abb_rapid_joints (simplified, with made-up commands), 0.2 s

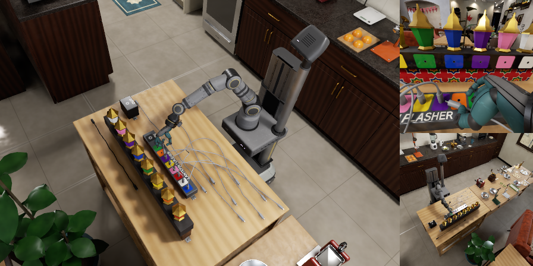R joints 30 28 17 93 47 25 -14, 620 -51 67, 23 60 -77, 90 -43 -7, 14, tips 14 21 90, 14 58 91, 6 36 62. Torso joints 415. Base. Camera 1064 779 1444, -38 -46 -80, -82 58 5
MoveAbsJ [30.2,27.9,16.8,92.5,46.6,25.5,-14.4], v10, fine, tool0;
g_MoveTo 13.6;
Set_thumb [14.4,21.0,90.0];
Set_index [14.1,58.2,91.4];
Set_middle [5.6,36.2,62.3];
Set_torso [415.4];
Set_base [0.0,0.0,0.0];

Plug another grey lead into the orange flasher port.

MoveAbsJ [30.7,32.1,19.5,91.2,48.5,24.2,-18.4], v150, fine, tool0;
g_MoveTo 11.9;
Set_thumb [14.4,22.5,90.5];
Set_index [14.5,56.8,90.9];
Set_middle [5.5,36.4,62.4];
Set_base [-0.1,0.0,0.0];
